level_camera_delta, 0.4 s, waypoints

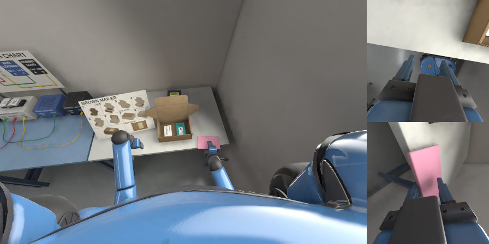R 183 884 347, 1 62 79, 1 -79 62, 48. L -295 779 296, -2 99 17, 99 0 12, 68. Base. Camera 901, 0 85 53, 100 0 0

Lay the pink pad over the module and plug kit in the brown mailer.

R500466513500500500453 L500500500500500500500 B501500500
